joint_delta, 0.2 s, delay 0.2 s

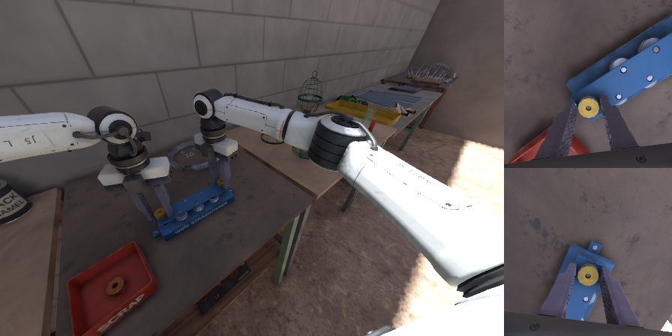R joints 90 8 -84 53 86 -95 -82, 586 -70 924, 0 0 -100, -81 -59 0, 37. L joints 108 24 -111 83 -72 79 51, 516 118 924, 0 0 -100, -7 -100 0, 38. Torso joints 328. Base. Camera 152 -29 1310, 75 -26 -61, -33 -94 0

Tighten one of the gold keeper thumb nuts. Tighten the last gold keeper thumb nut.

R513498479494522506261486 L526492467500530482728485 T496 B500500500
